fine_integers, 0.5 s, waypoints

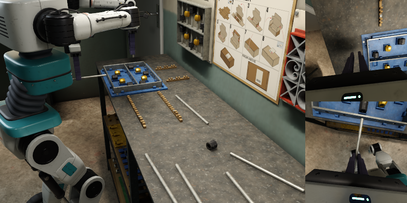R 248 84 50, -1 -1 -100, -42 -91 1, 9. L 625 147 81, -1 1 -100, -42 -91 0, 17. Base. Camera -365 -1151 552, 59 68 -43, 75 -67 -2
24821,8425,4995,30612,-6746,-97,926,62538,14695,8128,-30648,6699,110,1664,0,0,0

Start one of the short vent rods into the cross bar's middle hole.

24864,8536,2937,30680,-6752,-85,22,62529,14661,8107,-30650,6699,106,1664,3,2,4
